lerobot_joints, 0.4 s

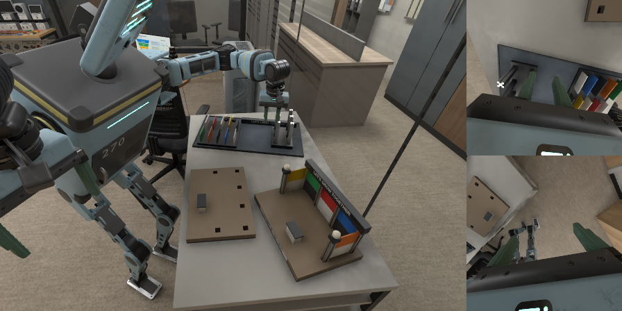R joints 160 66 -93 110 -60 116 -129, 378 -353 394, 0 1 -100, 0 -100 -1, 110. L joints 121 67 -87 99 92 -95 -41, 496 409 175, 0 0 -100, -96 -29 0, 34. Torso joints 392. Base. Camera 710 -450 699, -32 71 -63, 91 41 1
{"right_j1.pos": 160.4, "right_j2.pos": 66.4, "right_j3.pos": -93.2, "right_j4.pos": 110.0, "right_j5.pos": -59.6, "right_j6.pos": 116.1, "right_j7.pos": -129.5, "right_grip.pos": 100, "left_j1.pos": 121.0, "left_j2.pos": 67.3, "left_j3.pos": -87.3, "left_j4.pos": 99.4, "left_j5.pos": 92.3, "left_j6.pos": -95.3, "left_j7.pos": -41.2, "left_grip.pos": 31, "t1.pos": 392.4, "forward.pos": 0.0, "left.pos": 0.0, "turn_left.pos": 0.0}

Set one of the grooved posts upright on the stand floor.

{"right_j1.pos": 159.8, "right_j2.pos": 66.6, "right_j3.pos": -93.5, "right_j4.pos": 110.4, "right_j5.pos": -59.9, "right_j6.pos": 115.7, "right_j7.pos": -129.6, "right_grip.pos": 100, "left_j1.pos": 118.3, "left_j2.pos": 68.5, "left_j3.pos": -86.1, "left_j4.pos": 89.7, "left_j5.pos": 90.2, "left_j6.pos": -94.5, "left_j7.pos": -52.0, "left_grip.pos": 31, "t1.pos": 396.3, "forward.pos": 0.1, "left.pos": -0.1, "turn_left.pos": 0.0}
